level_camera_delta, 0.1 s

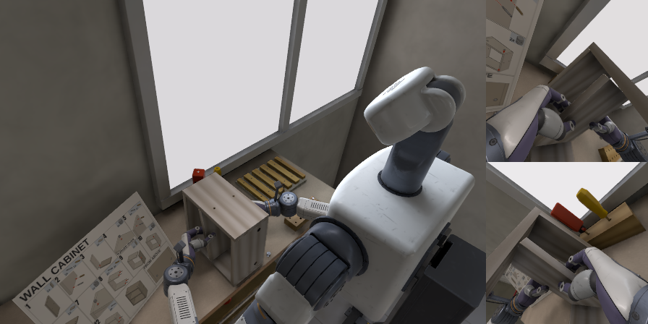R -13 902 771, -69 4 -72, -70 18 69, 11, tips 16 34 125, 24 59 126, 7 60 125, -10 43 56, -22 42 51. L -81 902 708, 75 19 63, 66 -17 -73, 11, tips 16 -33 124, 24 -59 126, 6 -59 124, -10 -42 56, -22 -42 51. Base. Camera 1031, 2 64 77, 100 -4 0

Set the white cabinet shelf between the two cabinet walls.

R508501491509500507489t503523491i497488496m499491496r500499500l500500500 L508501491509500509489t502480492i498511496m500508496r500501501l501500500 B500500500
